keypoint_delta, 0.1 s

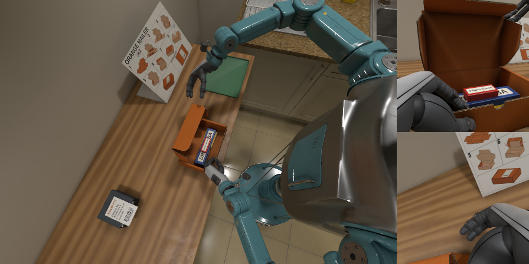R -55 617 417, -22 47 -85, -60 62 50, 75, tips 15 2 125, 21 92 126, 4 92 125. L 22 808 191, 13 71 70, 94 15 -32, 0, tips 16 -43 123, 21 -55 125, 6 -54 124. Base. Camera 1762, -6 92 38, 100 7 0

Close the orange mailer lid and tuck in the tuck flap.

R499501498503497498498503502t500499500i500500500m500500500 L500504499505502497497501500t493477488i499517492m499514492 B500500500
